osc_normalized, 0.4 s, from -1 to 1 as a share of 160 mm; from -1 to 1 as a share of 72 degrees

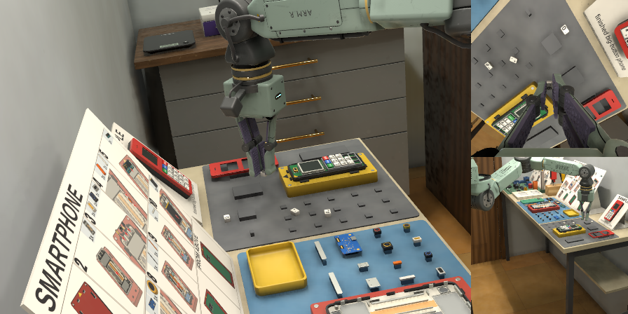R 777 -29 828, 1 0 -100, 83 -56 0, 9. Base. Camera 801 934 1259, 2 -92 -39, -99 4 -14

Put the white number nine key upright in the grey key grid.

[-0.296, -0.113, -0.003, 0.001, 0.000, -0.638, 0.86, 0.000, 0.000, 0.000]
